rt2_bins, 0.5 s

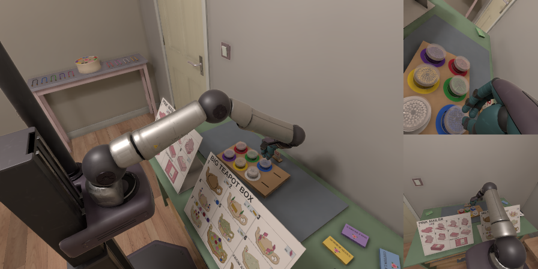R 693 -20 95, 0 1 -100, 23 97 1, 3, tips 15 38 124, 24 57 126, 6 56 125, -10 41 60, -22 40 55. Base. Camera 113 -509 816, 36 70 -62, 86 -50 -7

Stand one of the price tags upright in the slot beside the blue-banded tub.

0 147 132 134 130 126 56 203 128 127 128 127 131 128 128 131 128 128 128 130 128 128 129 128 128 128
